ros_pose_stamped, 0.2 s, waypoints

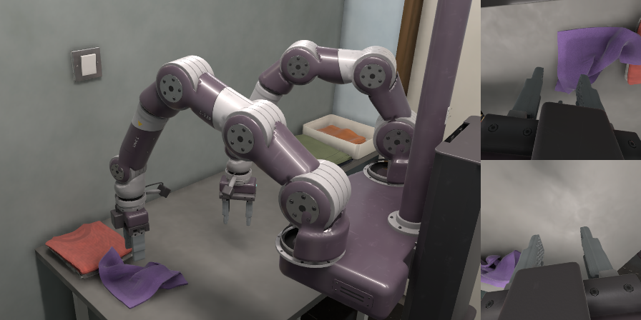R 419 -54 920, 0 0 -100, -85 -52 0, 52. L 500 244 946, 0 0 -100, 92 -39 0, 46. Base. Camera -301 894 1667, 54 -72 -43, -79 -61 2
right_pose: {position: {x: 0.4189, y: -0.0541, z: 0.9205}, orientation: {x: 0.872, y: -0.490, z: 0.000, w: 0.002}}
right_gripper: {position: 0.0516}
left_pose: {position: {x: 0.4997, y: 0.2439, z: 0.9457}, orientation: {x: 0.833, y: 0.554, z: 0.000, w: 0.003}}
left_gripper: {position: 0.0460}
base: {forward: 0.0000, left: 0.0000, turn_left: 0.000}

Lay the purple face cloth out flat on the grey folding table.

right_pose: {position: {x: 0.4201, y: -0.0280, z: 0.9167}, orientation: {x: 0.902, y: -0.432, z: -0.001, w: 0.001}}
right_gripper: {position: 0.0486}
left_pose: {position: {x: 0.5090, y: 0.2493, z: 0.9218}, orientation: {x: 0.806, y: 0.591, z: 0.004, w: 0.001}}
